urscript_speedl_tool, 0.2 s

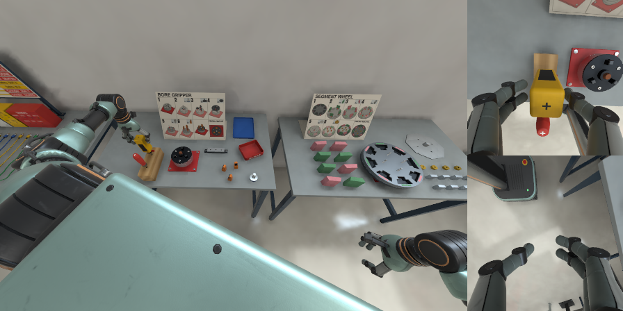R 439 607 16, 0 100 0, 43 0 90, 34, tips 0 -26 146, 12 25 147, -12 25 147. L -482 631 514, 0 100 -1, 100 0 -2, 55, tips 0 36 146, 12 -36 147, -12 -36 147. Base. Camera 830, 0 83 56, 100 0 0

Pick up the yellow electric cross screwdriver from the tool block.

speedl(in_tool([0.000, 0.000, 0.000, 0.00, 0.00, 0.00]), a=5) # right
rq_move(187) # right
set_thumb([0.000, 0.000, 0.000]) # right
set_index([0.000, 0.000, 0.000]) # right
set_middle([0.000, 0.000, 0.000]) # right
speedl(in_tool([-0.004, 0.001, 0.113, 0.03, 0.02, 0.00]), a=5) # left
rq_move(145) # left
set_thumb([0.000, 0.005, 0.000]) # left
set_index([0.000, 0.000, 0.000]) # left
set_middle([0.000, 0.000, 0.000]) # left
set_base([0.000, 0.000, 0.00])
